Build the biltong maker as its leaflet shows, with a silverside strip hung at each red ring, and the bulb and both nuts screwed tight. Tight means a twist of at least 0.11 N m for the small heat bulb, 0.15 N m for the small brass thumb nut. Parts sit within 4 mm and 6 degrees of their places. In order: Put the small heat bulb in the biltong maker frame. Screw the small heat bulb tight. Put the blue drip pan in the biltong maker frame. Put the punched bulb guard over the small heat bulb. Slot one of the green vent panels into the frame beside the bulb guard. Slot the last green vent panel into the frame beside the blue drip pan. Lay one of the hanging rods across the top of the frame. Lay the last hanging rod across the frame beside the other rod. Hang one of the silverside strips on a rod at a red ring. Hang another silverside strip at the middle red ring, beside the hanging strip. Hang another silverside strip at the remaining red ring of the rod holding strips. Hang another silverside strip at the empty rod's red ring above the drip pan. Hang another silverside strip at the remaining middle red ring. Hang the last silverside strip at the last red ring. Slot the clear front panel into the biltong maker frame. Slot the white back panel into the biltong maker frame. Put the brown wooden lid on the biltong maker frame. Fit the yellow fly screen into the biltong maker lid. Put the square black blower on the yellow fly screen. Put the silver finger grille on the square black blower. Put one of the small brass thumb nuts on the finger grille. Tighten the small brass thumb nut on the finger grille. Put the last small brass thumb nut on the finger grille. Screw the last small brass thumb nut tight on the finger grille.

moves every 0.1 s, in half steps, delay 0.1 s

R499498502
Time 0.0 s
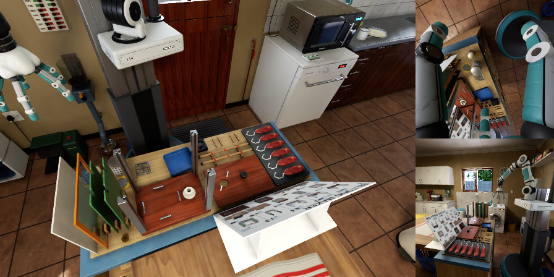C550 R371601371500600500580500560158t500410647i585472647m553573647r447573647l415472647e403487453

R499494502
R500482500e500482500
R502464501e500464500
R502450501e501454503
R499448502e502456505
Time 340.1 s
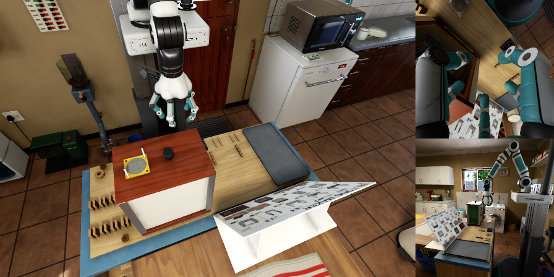C550 R474614372500600501596500527075t500454647i543486646m526536647r473537647l457486647e453471430

R522560541500434498500
R522562535500434498500
R522564533500432498500
R521566531500432498500
R521566529500434498500
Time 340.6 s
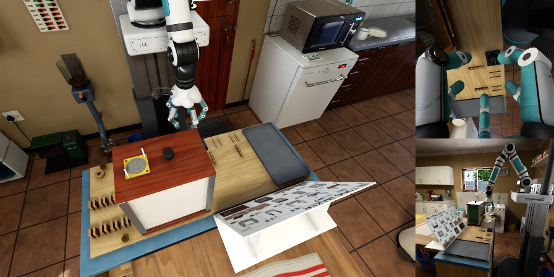C550 R481631382499600501563500578075t500454647i543486646m526536647r473537647l457486647e462477421

R521566529498434498500
R521566531498434500500
R521564531500434500500
R521562529500436498500
R517556524500444498500
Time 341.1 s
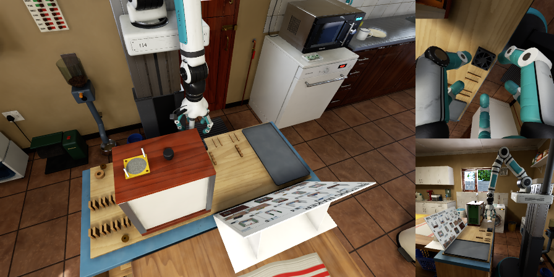C550 R488649390499600500506500600075t500454647i543486646m526536647r473537647l457486647e474488412

R514548522500452498500
R510534517500464500500
R505522511498476500500
R502510504498488498500
hold
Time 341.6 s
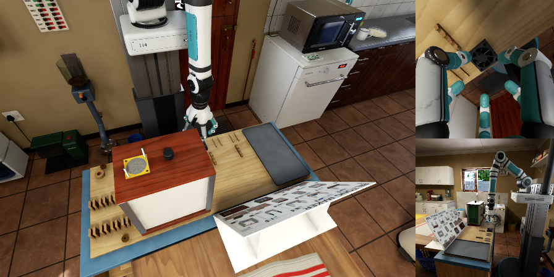C550 R492661395499600500465500594075t500454647i543486646m526536647r473537647l457486647e483498407

R498498502
R498498502500500500500
hold
hold
R498536500
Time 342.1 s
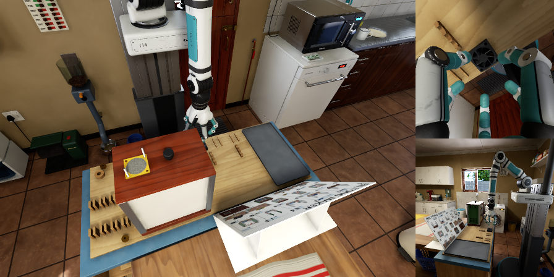C550 R492662395500600500464500593075t500454647i543486646m526536647r473537647l457486647e483498407

R498574500
R496584502
R498572502
R498554504
R498536504
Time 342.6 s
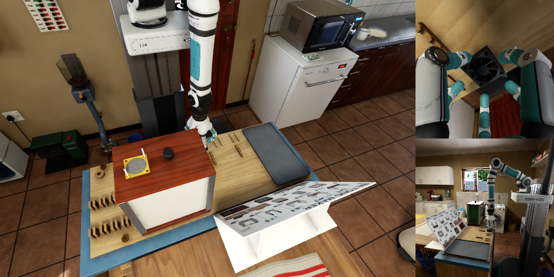C550 R492678395500600501465499594075t500454647i543486646m526536647r473537647l457486647e488513400

R498518502
hold
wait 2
Rt500503500i498501500m498498500r502497500l503501500
Rt500507500i494502500m496495500r504494500l507502500
Rt500509500i491503500m494492500r506492500l509503500
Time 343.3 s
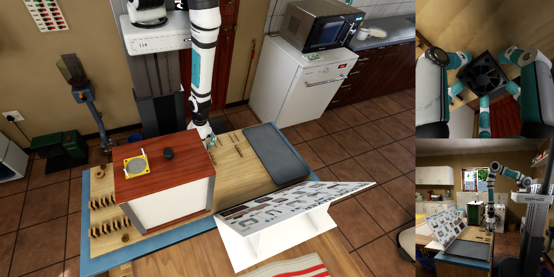C550 R492683395500600500465500593074t500455647i543486646m526536647r473536647l457486647e490518398

Rt500510500i490503500m494491500r507491500l511503500
Rt500502499i499500500m499498499r502498499l502500499
Rt500506498i495502498m496493497r504493497l506502498
Rt500510496i489504495m493488494r507488494l511503495
R496498500500500498500t500512496i486504495m492487495r508487495l513504495
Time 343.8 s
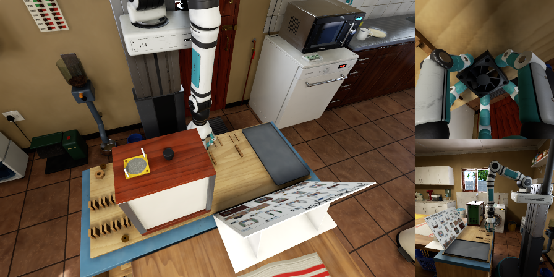C550 R492683395500600500465500594063t500459647i537488647m522532647r477532647l464489647e490518398

R496490500r507488495
R496474502t500512496
R485454506500510500500m494488496
R464436512500530500500
R444424518500550500500
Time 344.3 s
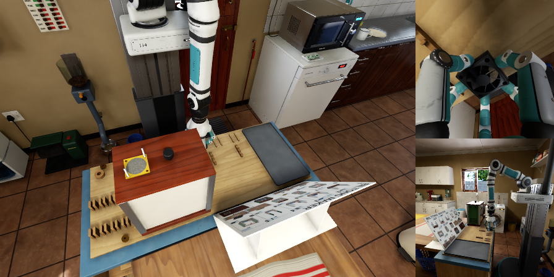C550 R491678395500600500467500594061t500460647i536488646m521531646r478531646l465489646e488513399

R429420524500562500500
R423420526500566500500r505488496
R421420525502568500500
R421420523502570500500
R436432517502558500500m495487496r505487496
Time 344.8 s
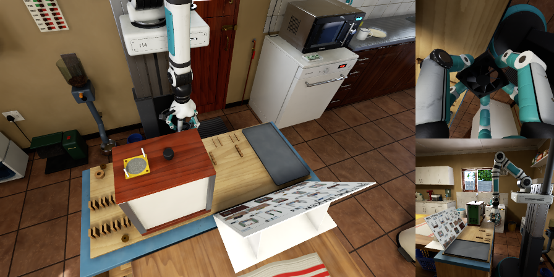C550 R473657401500600500521500598061t500460647i536488646m521531646r478531646l465489646e471493405

R465462506502532500500
R490488501502510500500
hold
hold
hold
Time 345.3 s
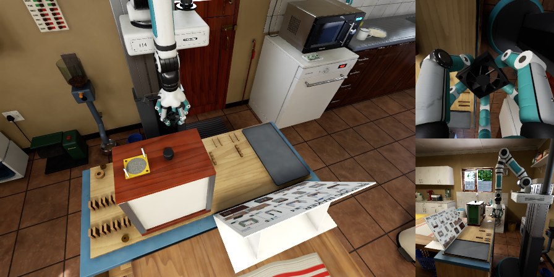C550 R465648403500600500547500588061t500460647i536488646m521531646r478531646l465489646e462484410

R498498502500500500500
R496496500500502500500
R496478485500516500500
R494454467500534500500i487503496m496487496r504487496l512503496
R493432453500550500500
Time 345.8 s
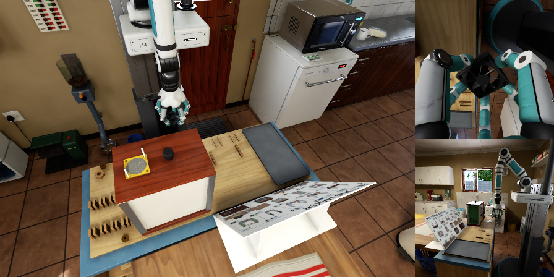C550 R465647401500600501551500586061t500460647i536488646m521531646r478531646l465489646e461483412

R490420445500558500500
R491414439500562500500
R491414437500564500500
R489416434500564500500
R489420432500564502500
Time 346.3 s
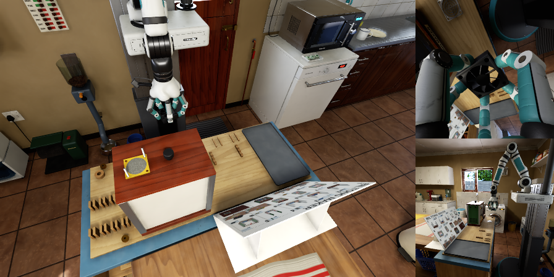C550 R463626386500600500588500548061t500460647i536488646m522530646r478530646l465488646e451471428

R490424428500564502500
R488426426500564500500
R487428422500564500500
R487432420500564500500
R487440418500564500500
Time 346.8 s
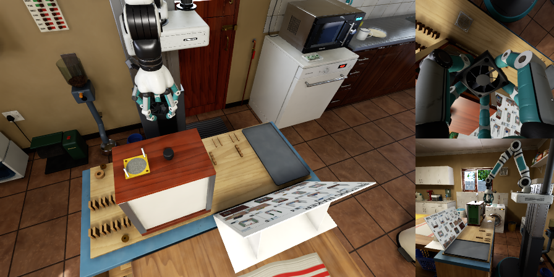C550 R461606367500600500600500490061t500460647i536488646m522530646r478530646l465488646e446468434

R488450414500564500500i487503495m497487496r503487496
R484464410498564500500
R482480407498564500500
R480496405500564500500
R482508405500562500500
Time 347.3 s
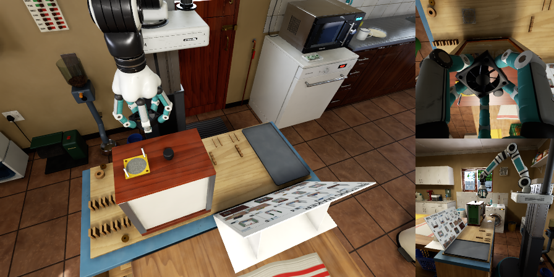C550 R457594340500600500573500432061t500459647i536488646m522530646r478530646l465488646e446474421

R483512416498554502500
R484512430498546502500
R488508448498534500500
R492506465498524500500
R496502483498514500500
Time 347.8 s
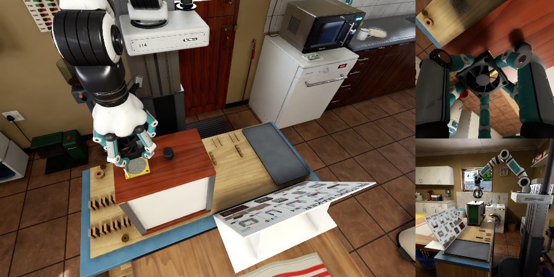C550 R453597322500600501540501408061t500459647i536488646m522530646r478530646l465488646e445482409

hold
hold
Rm498488497r502488497l512503496
hold
hold
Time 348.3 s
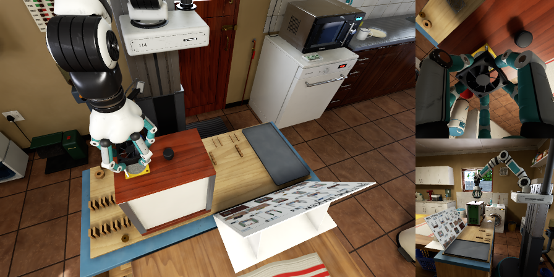C550 R453598319500600500534500406061t500459647i536488646m522530646r477530646l465488646e445483407

R498500502
R498504500
R498508500502498498500
R500510500
R500510500
R500510502
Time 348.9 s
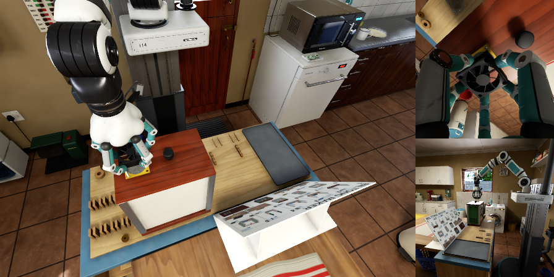C550 R453600319500600501535501406061t500459647i536488646m522530646r477530646l465488646e445485406

R498510504
R498510504
R498508502
R500504502
R500500502
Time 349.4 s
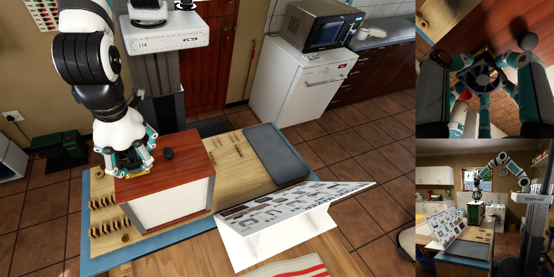C550 R453603319500600501535501406061t500459647i536488646m522530646r477530646l465488646e445486405

Rt500513495i486502495
R498498502
hold
R498512502
R498528502
R500530502
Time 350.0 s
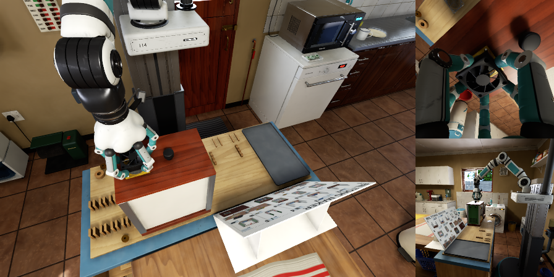C550 R453605319500600501535501406061t500459646i536488646m522530646r477530646l465488646e445486404

R500524502
R498512504
hold
hold
R500498502
